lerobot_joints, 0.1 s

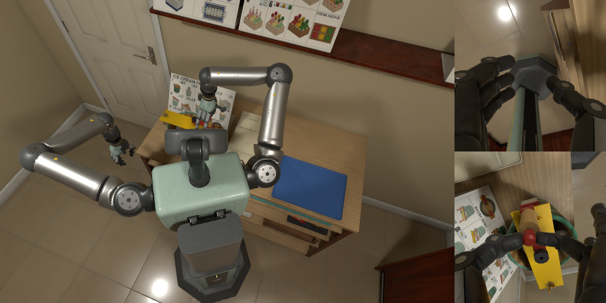R joints 130 24 -120 106 -68 34 33, 503 -117 325, -3 2 -100, -71 70 4, 11, tips 0 -17 129, 23 78 145, 0 12 131, -23 78 145. L joints 118 59 -129 114 -70 6 -100, 466 342 170, 0 -1 -100, 48 -88 1, 38, tips 0 29 145, 23 -27 146, 0 -27 146, -23 -27 146. Torso joints 841. Base. Camera -310 22 1327, 51 -15 -85, -24 -97 3
{"right_j1.pos": 130.2, "right_j2.pos": 24.2, "right_j3.pos": -120.1, "right_j4.pos": 105.6, "right_j5.pos": -67.9, "right_j6.pos": 33.5, "right_j7.pos": 32.8, "right_grip.pos": 9, "right_thumb_x.pos": 0.0, "right_thumb_y.pos": -16.6, "right_thumb_z.pos": 128.7, "right_index_x.pos": 23.0, "right_index_y.pos": 77.9, "right_index_z.pos": 145.5, "right_middle_x.pos": 0.0, "right_middle_y.pos": 12.5, "right_middle_z.pos": 130.6, "right_ring_x.pos": -23.0, "right_ring_y.pos": 78.3, "right_ring_z.pos": 145.2, "left_j1.pos": 117.7, "left_j2.pos": 58.7, "left_j3.pos": -129.4, "left_j4.pos": 114.4, "left_j5.pos": -70.0, "left_j6.pos": 6.5, "left_j7.pos": -99.6, "left_grip.pos": 30, "left_thumb_x.pos": 0.0, "left_thumb_y.pos": 28.7, "left_thumb_z.pos": 144.7, "left_index_x.pos": 23.0, "left_index_y.pos": -26.6, "left_index_z.pos": 146.3, "left_middle_x.pos": 0.0, "left_middle_y.pos": -27.2, "left_middle_z.pos": 146.2, "left_ring_x.pos": -23.0, "left_ring_y.pos": -26.6, "left_ring_z.pos": 146.3, "t1.pos": 841.1, "forward.pos": 0.0, "left.pos": 0.0, "turn_left.pos": 0.0}

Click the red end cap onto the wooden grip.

{"right_j1.pos": 130.0, "right_j2.pos": 24.2, "right_j3.pos": -120.2, "right_j4.pos": 105.7, "right_j5.pos": -67.8, "right_j6.pos": 33.3, "right_j7.pos": 32.8, "right_grip.pos": 0, "right_thumb_x.pos": 0.0, "right_thumb_y.pos": -13.6, "right_thumb_z.pos": 127.1, "right_index_x.pos": 23.0, "right_index_y.pos": 77.9, "right_index_z.pos": 145.5, "right_middle_x.pos": 0.0, "right_middle_y.pos": 7.0, "right_middle_z.pos": 127.8, "right_ring_x.pos": -23.0, "right_ring_y.pos": 78.0, "right_ring_z.pos": 145.3, "left_j1.pos": 117.6, "left_j2.pos": 58.7, "left_j3.pos": -129.4, "left_j4.pos": 114.4, "left_j5.pos": -70.0, "left_j6.pos": 6.5, "left_j7.pos": -99.6, "left_grip.pos": 30, "left_thumb_x.pos": 0.0, "left_thumb_y.pos": 28.7, "left_thumb_z.pos": 144.8, "left_index_x.pos": 23.0, "left_index_y.pos": -26.7, "left_index_z.pos": 146.3, "left_middle_x.pos": 0.0, "left_middle_y.pos": -27.1, "left_middle_z.pos": 146.2, "left_ring_x.pos": -23.0, "left_ring_y.pos": -26.7, "left_ring_z.pos": 146.2, "t1.pos": 841.1, "forward.pos": 0.0, "left.pos": -0.1, "turn_left.pos": 0.0}
